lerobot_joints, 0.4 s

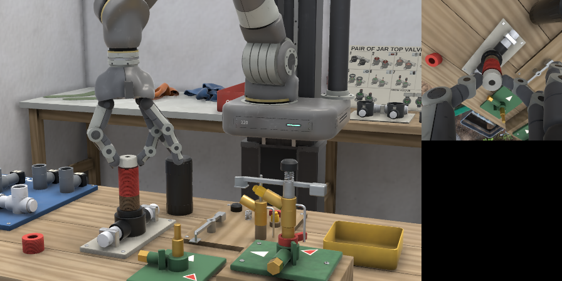R joints 13 26 -1 100 -16 64 -159, 590 -135 169, 0 0 -100, -59 81 0, 28, tips 0 -26 175, 30 103 174, 0 25 178, -30 95 176. Torso joints 776. Camera 1680 459 456, -91 -35 -21, -36 93 -1
{"j1.pos": 13.2, "j2.pos": 26.0, "j3.pos": -1.5, "j4.pos": 99.5, "j5.pos": -16.4, "j6.pos": 64.0, "j7.pos": -158.6, "grip.pos": 18, "thumb_x.pos": 0.0, "thumb_y.pos": -26.3, "thumb_z.pos": 175.3, "index_x.pos": 30.3, "index_y.pos": 102.5, "index_z.pos": 173.7, "middle_x.pos": 0.0, "middle_y.pos": 24.9, "middle_z.pos": 177.7, "ring_x.pos": -30.3, "ring_y.pos": 94.6, "ring_z.pos": 175.8, "t1.pos": 775.7}

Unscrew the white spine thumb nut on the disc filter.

{"j1.pos": 13.6, "j2.pos": 26.0, "j3.pos": -0.9, "j4.pos": 99.4, "j5.pos": -16.8, "j6.pos": 64.2, "j7.pos": -161.3, "grip.pos": 9, "thumb_x.pos": 0.0, "thumb_y.pos": -2.5, "thumb_z.pos": 165.4, "index_x.pos": 30.3, "index_y.pos": 107.5, "index_z.pos": 170.3, "middle_x.pos": 0.0, "middle_y.pos": -11.3, "middle_z.pos": 161.1, "ring_x.pos": -30.3, "ring_y.pos": 94.6, "ring_z.pos": 175.8, "t1.pos": 775.8}
